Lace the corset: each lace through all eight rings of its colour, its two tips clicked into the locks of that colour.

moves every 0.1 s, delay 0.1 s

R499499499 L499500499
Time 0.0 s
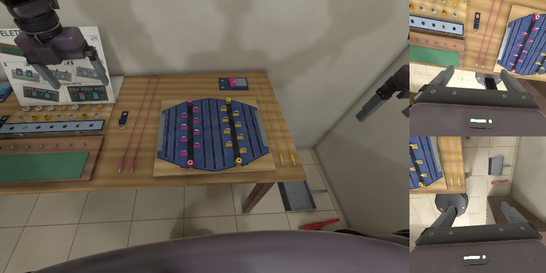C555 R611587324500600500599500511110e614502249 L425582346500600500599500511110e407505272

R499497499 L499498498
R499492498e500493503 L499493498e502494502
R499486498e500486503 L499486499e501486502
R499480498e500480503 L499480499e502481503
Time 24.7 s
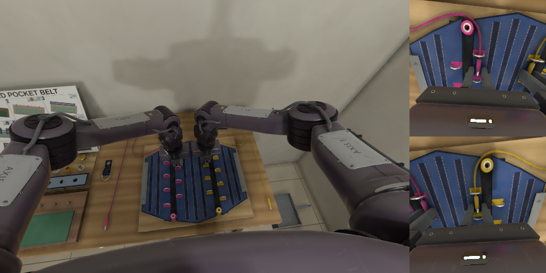C555 R504686347500600500599500513018e559582312 L474686343500600500599500512018e430577299

L500500505
R500499499500500500500 L500499499
hold
hold
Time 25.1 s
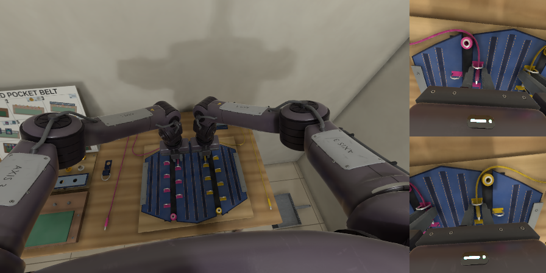C555 R504686350500600500599500512018e558582311 L474686346500600500599500512018e432577298

R501499498
hold
R501499499500500500482 L500500499500499500482
hold
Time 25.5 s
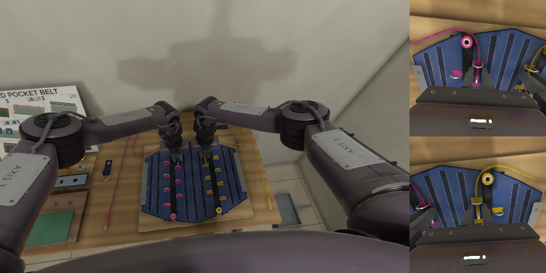C555 R504686350500600500599500512018e558582312 L474686346500600500599500512018e431577299

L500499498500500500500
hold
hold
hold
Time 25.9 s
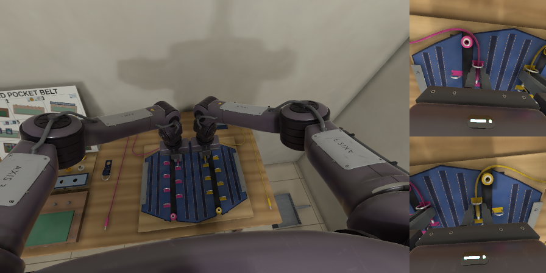C555 R504686350500600500599500512010e558582312 L474686346500600500599500513009e431578299

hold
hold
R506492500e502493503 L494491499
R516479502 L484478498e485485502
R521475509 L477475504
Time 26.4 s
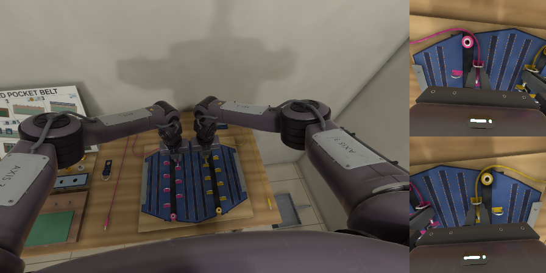C555 R506684350500600500599500513008e562579313 L472684346500600500599500512008e427574298

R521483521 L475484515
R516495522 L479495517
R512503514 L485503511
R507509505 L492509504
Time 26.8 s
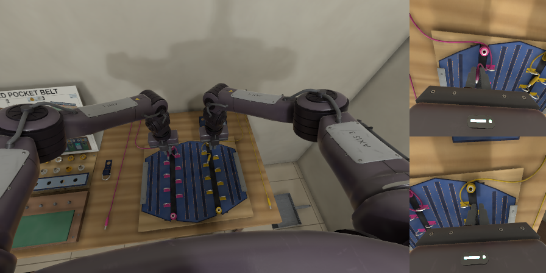C555 R514678358500600500599500513000e564576314 L462678352500600500599500513008e425572299

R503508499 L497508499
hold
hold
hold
